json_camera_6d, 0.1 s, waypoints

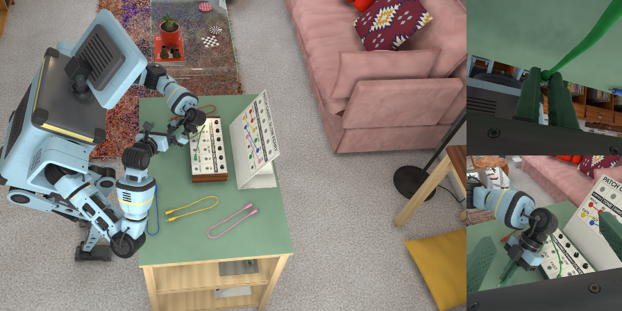R -241 -102 1587, 36 -54 76, 93 12 -35, 110. L -307 -38 1928, -71 60 36, 37 76 -53, 10. Base. Camera 2350, 8 -59 -81
{"right": {"position": [-0.241, -0.102, 1.587], "rotation": [-0.099, -0.836, -0.540, 0.929, 0.117, -0.351], "gripper": 0.110}, "left": {"position": [-0.307, -0.038, 1.928], "rotation": [0.596, 0.245, 0.765, 0.370, 0.762, -0.532], "gripper": 0.010}, "base": [0.000, 0.000, 0.000]}

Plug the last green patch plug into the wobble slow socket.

{"right": {"position": [-0.241, -0.102, 1.587], "rotation": [-0.099, -0.836, -0.540, 0.929, 0.117, -0.351], "gripper": 0.110}, "left": {"position": [-0.283, -0.066, 1.889], "rotation": [0.726, 0.163, 0.668, 0.359, 0.738, -0.571], "gripper": 0.000}, "base": [0.000, 0.001, 0.001]}
